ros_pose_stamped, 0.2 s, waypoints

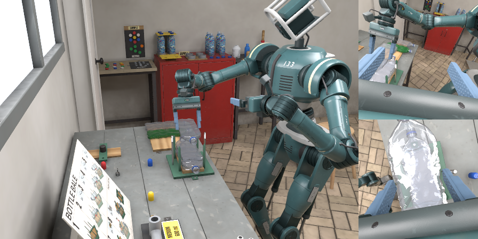R 550 -1 183, 9 40 -91, 98 -21 0, 81. L 407 216 343, -1 -99 -16, -100 2 -4, 110. Base. Camera 1054 1232 728, -33 -87 -36, -93 36 -2
right_pose: {position: {x: 0.5495, y: -0.0013, z: 0.1825}, orientation: {x: -0.761, y: -0.614, z: -0.163, w: 0.131}}
right_gripper: {position: 0.0809}
left_pose: {position: {x: 0.4068, y: 0.2164, z: 0.3431}, orientation: {x: 0.524, y: -0.552, z: 0.466, w: 0.451}}
left_gripper: {position: 0.1100}
base: {forward: 0.0000, left: 0.0000, turn_left: 0.000}

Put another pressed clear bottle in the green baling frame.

right_pose: {position: {x: 0.5499, y: 0.0142, z: 0.1395}, orientation: {x: -0.746, y: -0.630, z: -0.165, w: 0.138}}
right_gripper: {position: 0.0797}
left_pose: {position: {x: 0.4069, y: 0.2158, z: 0.3432}, orientation: {x: 0.524, y: -0.552, z: 0.466, w: 0.451}}
base: {forward: -0.0001, left: -0.0001, turn_left: 0.000}
